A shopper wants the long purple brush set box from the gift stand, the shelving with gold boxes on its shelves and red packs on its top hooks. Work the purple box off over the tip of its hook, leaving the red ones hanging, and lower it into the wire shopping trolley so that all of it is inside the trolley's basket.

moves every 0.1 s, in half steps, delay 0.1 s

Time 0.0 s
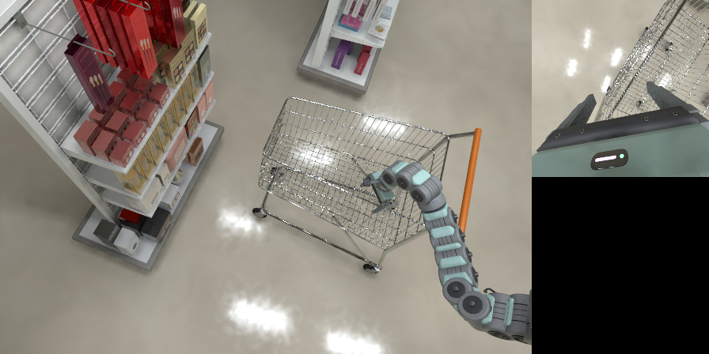C564 R642864400495600502467496594110e678799356

hold
R500496500
R500486500e500486500
R500472500e500470500
R502458501e500458500
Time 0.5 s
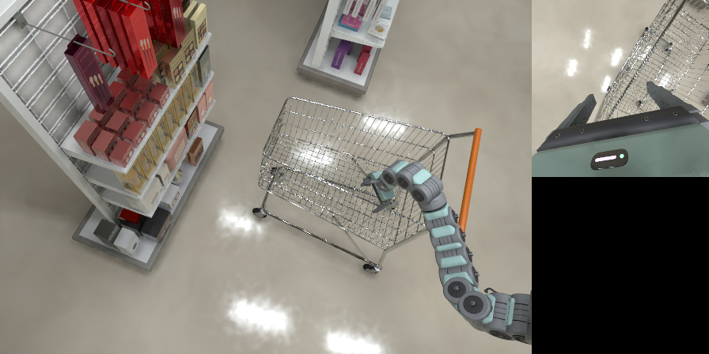C564 R642860400495600502467496594110e678796356

R500450500e500454500
R500450500e499454502
R500454500e500456500
R500462500e500462500
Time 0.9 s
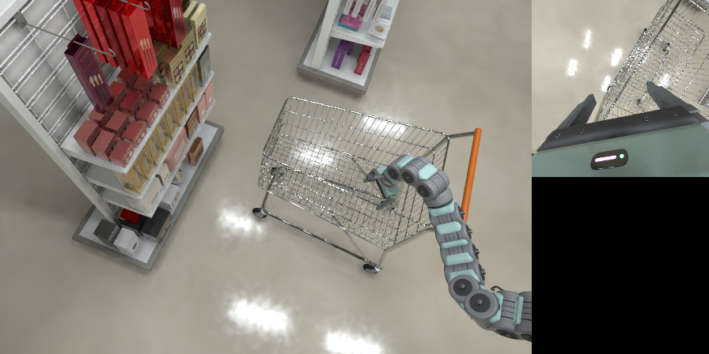C564 R642850400495600502467496594110e678786356

R498466499e500464500
R500460500e500460500
R500458500e500458500
R500458500e500458500
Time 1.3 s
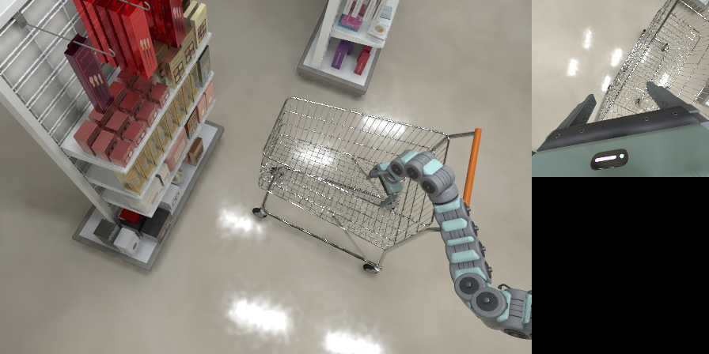C564 R642842400495600502467496594110e678778356

R500460500e500460500
R500462500e500462500
R500464500e500462500
R499468502e500464500
